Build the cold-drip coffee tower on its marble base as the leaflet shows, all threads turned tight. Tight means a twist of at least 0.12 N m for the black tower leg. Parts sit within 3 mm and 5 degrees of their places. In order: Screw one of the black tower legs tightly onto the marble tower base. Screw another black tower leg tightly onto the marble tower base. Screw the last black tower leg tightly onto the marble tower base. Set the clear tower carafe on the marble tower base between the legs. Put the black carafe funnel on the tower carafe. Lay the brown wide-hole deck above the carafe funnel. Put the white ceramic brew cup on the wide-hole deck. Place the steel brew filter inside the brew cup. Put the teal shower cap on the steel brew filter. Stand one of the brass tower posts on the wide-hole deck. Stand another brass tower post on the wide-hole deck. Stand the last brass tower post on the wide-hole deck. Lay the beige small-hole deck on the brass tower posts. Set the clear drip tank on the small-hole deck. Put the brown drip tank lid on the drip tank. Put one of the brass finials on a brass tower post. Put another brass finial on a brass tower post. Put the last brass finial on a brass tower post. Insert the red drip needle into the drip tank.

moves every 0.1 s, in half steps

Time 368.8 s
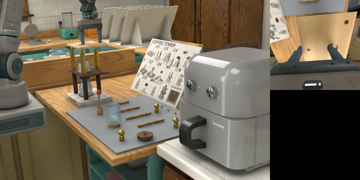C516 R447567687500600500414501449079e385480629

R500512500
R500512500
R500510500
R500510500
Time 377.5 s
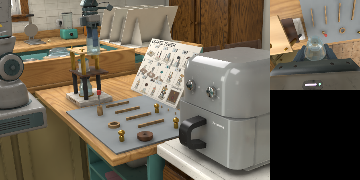C516 R453557639500600499545499411057e377474602

R456416603501470501500
R456430600501470501500
R456448600500470500500
R455480601500470500500
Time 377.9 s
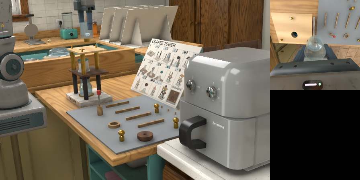C516 R445543659500600500563500422057e376474604

R456504600500472500500
R462526588501474501500
R469534570501478501500
R478540543
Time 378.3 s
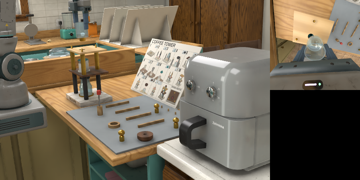C516 R437546677500600499576500435057e379475611

R489538523501494499500
R494526509
hold
hold
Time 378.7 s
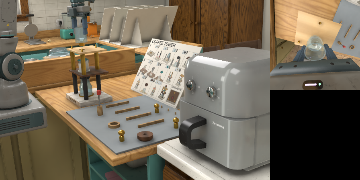C516 R435552680500600500578500437057e380475613

hold
hold
R501502499
R500506500
R500510500
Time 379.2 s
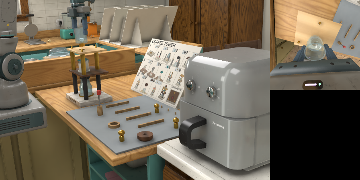C516 R435552680500600500578500437057e380475613

R500512500
R500512500
R500512500
R500512500
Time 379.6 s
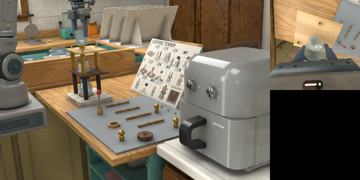C516 R435555680500600500578500437057e380475613

R500512500
R500510500
R500510500
R500512500
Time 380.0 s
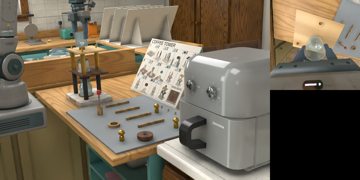C516 R435557680500600500578500437057e381475614

R500512500
R500512500
R501510499
R501510499
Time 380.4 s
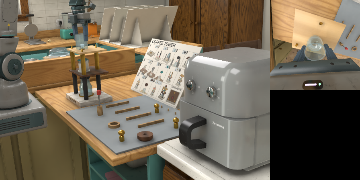C516 R435560680500600500578500437057e381475615

R500508500
R500506500
R500504500
R500506500
R500500500
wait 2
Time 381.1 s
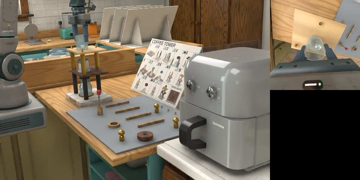C516 R435561680500600500578500437057e381475615

hold
hold
hold
R500500500500500500513
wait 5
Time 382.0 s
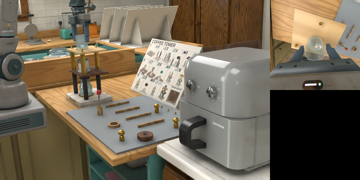C516 R435561680500600500578500437070e381475615

hold
hold
R499492499
R499470499
R500448497
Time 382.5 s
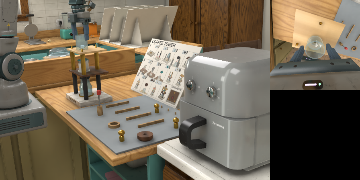C516 R435557680500600500578500437070e381475614

R504436493500502500500
R510442481500504500504
R522460460500510500500
R533480434500518500500
